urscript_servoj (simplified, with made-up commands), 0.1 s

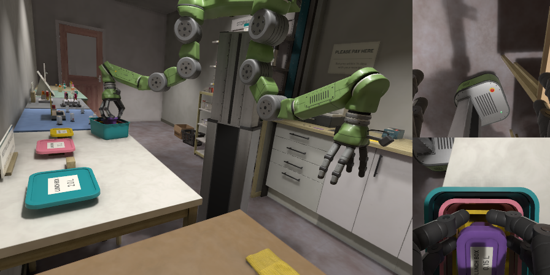R joints 68 -6 55 54 119 157 49, 252 -539 115, 2 26 -97, 100 -5 1, 17, tips 19 -20 143, 18 13 142, -18 37 146, -18 -37 146. L joints 69 -10 42 84 111 158 -162, 215 551 135, 0 0 -100, 92 -40 0, 126, tips 18 74 147, 18 -74 147, -18 -74 147, -18 74 147. Torso joints 837. Base. Camera 956 564 357, -80 -55 -24, -58 81 10
right: servoj([1.1837, -0.1078, 0.9678, 0.9392, 2.0841, 2.7474, 0.8634])
right: rq_move(220)
right: set_thumb([0.019, -0.020, 0.143])
right: set_index([0.018, 0.013, 0.142])
right: set_middle([-0.018, 0.037, 0.146])
right: set_ring([-0.018, -0.037, 0.146])
left: servoj([1.2070, -0.1772, 0.7346, 1.4720, 1.9359, 2.7628, -2.8259])
left: rq_move(0)
left: set_thumb([0.018, 0.074, 0.147])
left: set_index([0.018, -0.074, 0.147])
left: set_middle([-0.018, -0.074, 0.147])
left: set_ring([-0.018, 0.074, 0.147])
set_torso([0.837])
set_base([0.000, 0.000, 0.0000])

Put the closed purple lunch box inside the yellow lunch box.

right: servoj([1.2098, -0.0082, 0.8972, 0.8339, 2.1133, 2.7553, 0.8375])
right: rq_move(219)
right: set_middle([-0.018, 0.011, 0.140])
right: set_ring([-0.018, -0.011, 0.140])
left: servoj([1.2073, -0.1767, 0.7354, 1.4711, 1.9358, 2.7627, -2.8260])
